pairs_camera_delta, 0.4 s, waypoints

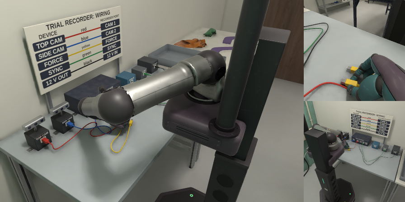R -140 100 1116, 2 36 93, 99 14 -7, 0, tips 15 36 124, 16 58 125, 7 44 64, -10 41 57, -22 41 51. Base. Camera 1502, 3 -84 -54

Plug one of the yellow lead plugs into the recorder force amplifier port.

position x=+4 y=-20 z=-8 rotation rx=-0.6 ry=-3.8 rz=+1.3 grip=-1 thumb thumb_x=+2 thumb_y=+16 thumb_z=-5 index index_x=+3 index_y=-15 index_z=-6 middle middle_x=+0 middle_y=+1 middle_z=-2 ring ring_x=-1 ring_y=+0 ring_z=+0 little little_x=+0 little_y=+1 little_z=-1 | base forward=+0 left=+0 turn_left=+0.0
